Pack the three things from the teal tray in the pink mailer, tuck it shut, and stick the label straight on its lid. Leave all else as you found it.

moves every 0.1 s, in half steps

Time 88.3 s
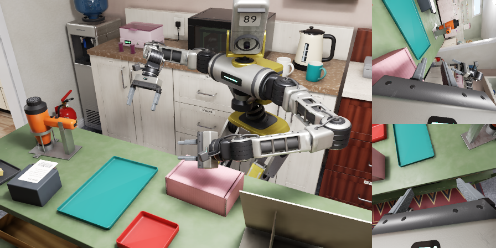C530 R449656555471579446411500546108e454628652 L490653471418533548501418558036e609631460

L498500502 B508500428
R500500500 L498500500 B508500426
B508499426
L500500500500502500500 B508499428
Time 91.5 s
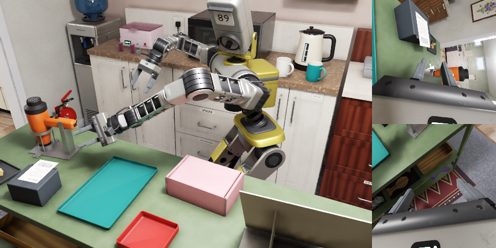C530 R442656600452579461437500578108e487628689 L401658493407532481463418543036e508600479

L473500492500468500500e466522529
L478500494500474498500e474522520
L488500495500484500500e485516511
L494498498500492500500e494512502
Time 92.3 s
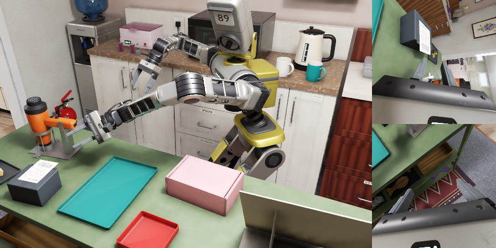C530 R442656600452579461437500578108e487628689 L397658492412533466456418536036e502605484

L492514495509496509500e497530488
L485526491519494514500e496552480
L481532488527492518500e494570477
L479536484528490520500e493576481
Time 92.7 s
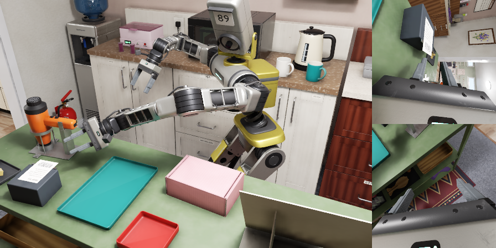C530 R442656600452579461437500578108e487628689 L393664490410528466464409520036e501615481

L479538484530488520500
L477538482530488520500
L473536486528490520500
L467530483523492518500
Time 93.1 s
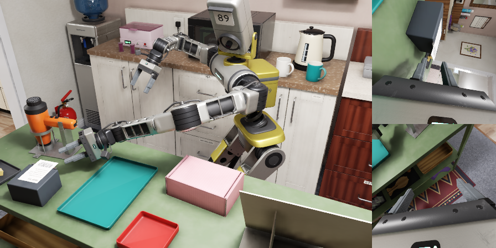C530 R442656600452579461437500578108e487628689 L388672486410522463477403497036e499629481

L463522483515494511500
L461512483
L465504485502500502500
L477502490
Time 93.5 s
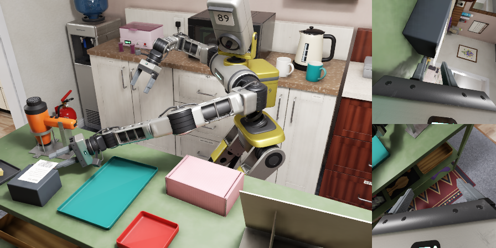C530 R442656600452579461437500578108e487628689 L380674482410521463481402492036e495636487

L488500495
L494498500
L498500500
hold
hold
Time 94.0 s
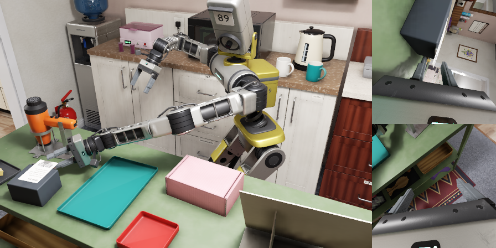C530 R442656600452579461437500578108e487628689 L379674482410521463481402492036e494637489

R496498498500496500460 L500500500500500500464
R490498497502490498460
R480496494504480496460 L500500500
R475494490506472494460 L502498500
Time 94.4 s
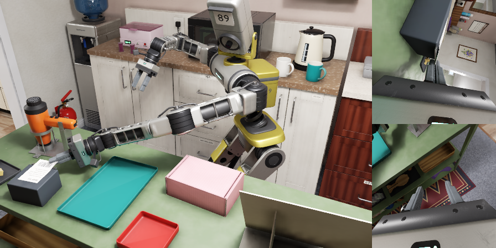C530 R440656599456580459431500573053e486628688 L379674482409520463481402492000e495637489

R471492488508468495500 L506490504500502498500
R469492489508468495500 L509476511500504498500
R469492491506468494500 L517456517500508500500e514458471
R471492492506468494500 L522440522500510502500
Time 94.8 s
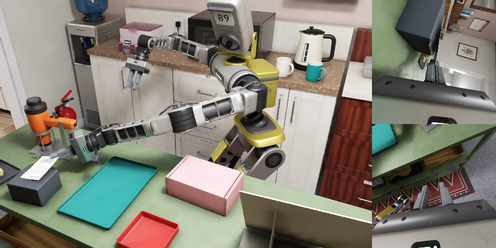C530 R433654597471584455416500554028e481628684 L381669484408520466481402492000e496632485

R478494494506474496500 L534436529500514502500
R484496495504482498500 L543444538500520500500
R490498497 L560460549500526502500
R494498500502496500500 L577478560500534504500
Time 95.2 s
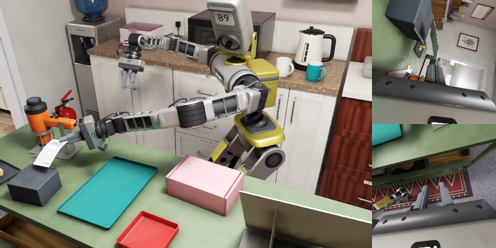C530 R429653596479586454409500542028e477627680 L390657492404519479481402495000e505623474

L589492565500538504500e563494439
L593498568500538504500e562498447
L593502570500538504500e564506451
R500500500 L595504570500540504500e562514457
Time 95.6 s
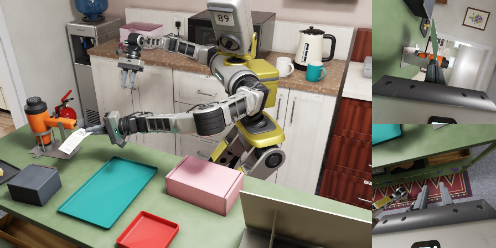C530 R429653596479587454409500541028e477627679 L410656507402517506483401500000e518622462

L597504570502540504500e561520461
L595504570502540504500e559522467
Re500496500 L589504565500538504500e554522472
L582504557500534504500e548522478
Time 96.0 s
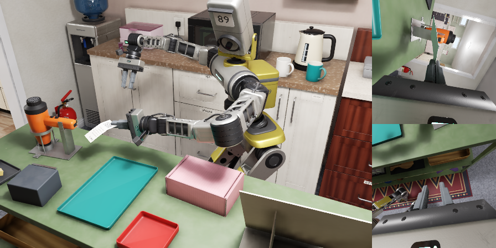C530 R429653596479587454409500541028e477627679 L430657521407514534487401504000e531627455

L563502543500526502500
L544504530500518502500
L523500518500510502500
L511502509
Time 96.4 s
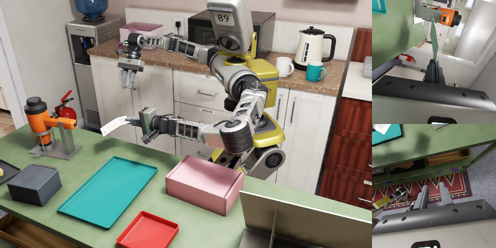C530 R429653596479587454409500541028e477627679 L441657528412512546489401506000e536629452

L504500504500502500500
hold
hold
hold
